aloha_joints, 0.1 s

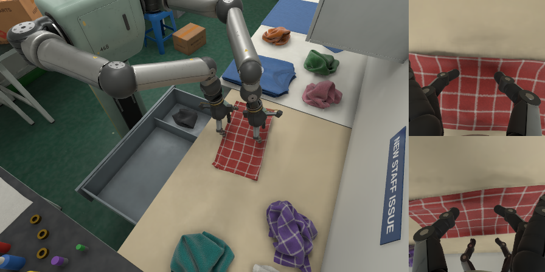R joints 88 -8 -105 70 -65 -10 57, 568 148 833, 26 13 -96, -37 93 2, 60, tips 0 -40 145, 23 101 131, 0 37 147, -23 103 129. L joints 90 22 -110 66 -67 -10 -114, 704 219 832, 28 15 -95, 37 -93 -4, 60, tips 0 39 145, 23 -103 129, 0 -38 146, -23 -103 129. Torso joints 707. Base. Camera 925 -336 1592, -42 41 -81, 74 67 -4
[1.576, 0.387, -1.914, 1.152, -1.166, -0.169, -1.988, 0.47, 0.000, 0.039, 0.145, 0.023, -0.103, 0.129, 0.000, -0.038, 0.146, -0.023, -0.103, 0.129, 1.541, -0.146, -1.838, 1.220, -1.134, -0.174, 0.987, 0.47, 0.000, -0.040, 0.145, 0.023, 0.101, 0.131, 0.000, 0.037, 0.147, -0.023, 0.103, 0.129, 0.707, 0.000, 0.000, 0.000]

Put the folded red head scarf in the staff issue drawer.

[1.559, 0.356, -1.918, 1.077, -1.163, -0.130, -2.022, 0.48, 0.000, 0.040, 0.145, 0.023, -0.103, 0.129, 0.000, -0.038, 0.146, -0.023, -0.102, 0.129, 1.523, -0.159, -1.849, 1.200, -1.109, -0.192, 0.980, 0.48, 0.000, -0.040, 0.145, 0.023, 0.103, 0.129, 0.000, 0.038, 0.146, -0.023, 0.103, 0.128, 0.707, 0.000, 0.000, -0.001]
